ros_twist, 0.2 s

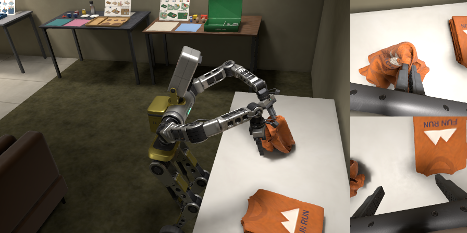R 545 -200 1115, 25 0 -97, 0 -100 0, 110. L 584 129 1063, 50 -25 -83, -43 -90 1, 5. Base. Camera 573 -1414 2133, -30 77 -57, 95 31 -9

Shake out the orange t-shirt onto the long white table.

right_twist: {linear: {x: 0.000, y: 0.000, z: 0.000}, angular: {x: 0.00, y: 0.00, z: 0.00}}
right_gripper: {position: 0.110}
left_twist: {linear: {x: -0.027, y: 0.028, z: 0.204}, angular: {x: -0.10, y: -0.33, z: 0.20}}
left_gripper: {position: 0.000}
cmd_vel: {linear: {x: 0.000, y: 0.000}, angular: {z: 0.00}}
